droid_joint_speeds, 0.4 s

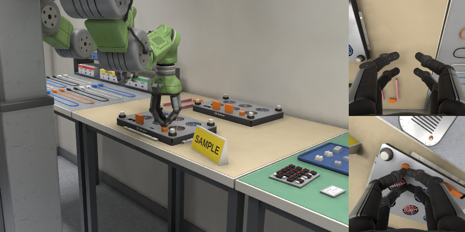R joints -33 -48 83 63 39 -118 -48, 343 -28 55, 3 1 -100, -50 87 0, 0, tips 19 -6 145, 18 5 145, -18 5 146, -18 -5 147. L joints 22 -14 63 66 116 153 4, 451 347 132, 1 0 -100, 1 100 0, 30, tips 19 23 147, 18 -23 147, -18 -23 147, -18 23 147. Torso joints 748. Base. Camera -400 -909 382, 64 72 -26, 75 -66 1

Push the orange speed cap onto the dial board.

[0.00, -0.04, 0.06, 0.02, 0.03, -0.06, 0.03, 1.00, 0.000, 0.000, 0.000, 0.000, 0.000, 0.000, 0.000, 0.000, 0.000, 0.000, 0.000, 0.000, 0.00, -0.01, 0.01, 0.00, -0.01, 0.01, -0.01, 0.76, 0.000, 0.000, 0.000, 0.000, 0.000, 0.000, 0.000, 0.000, 0.000, 0.000, 0.000, 0.000, -0.001, 0.000, 0.000, 0.000]
